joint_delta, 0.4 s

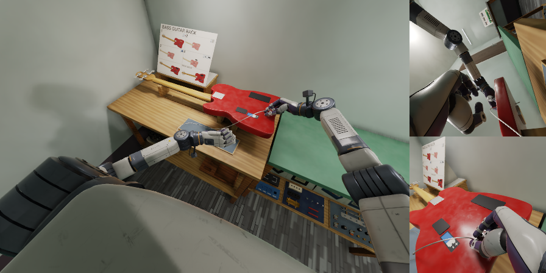R joints 66 14 -58 37 108 -54 -7, 725 -27 956, -28 68 -67, 93 38 0, 0, tips 15 35 125, 16 56 125, 7 44 71, -10 40 62, -21 40 56. L joints 5 39 -28 106 -42 29 4, 522 95 950, 91 -41 -8, 38 89 -26, 5, tips 17 -32 106, 18 -61 108, 7 -44 74, -10 -40 66, -22 -39 59. Torso joints 737. Base. Head 26 53. Camera 117 32 1441, 54 26 -80, 44 -90 0

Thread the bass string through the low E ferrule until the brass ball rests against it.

R547499442542425477501508t499494499i499506500m500499503r500500503l500500502 L500500500499500500500501t500501501i500501500m500500500r500500500l500500500 B500500500 E499500
